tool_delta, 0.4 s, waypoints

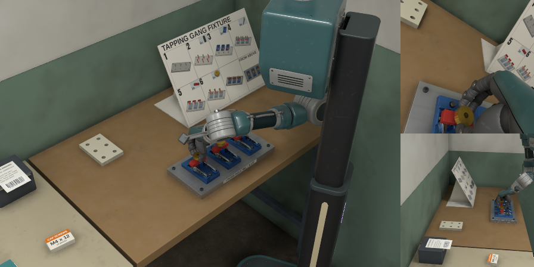R -10 1078 1247, -3 100 5, -41 -6 91, 21, tips 13 30 124, 24 66 125, 6 67 125, -10 43 56, -22 42 51. Base. Camera 1159, 0 62 78, 100 0 0

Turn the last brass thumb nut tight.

R499499501500499510485t512528488i497485495m500485494r500500500l500500500 B500500500
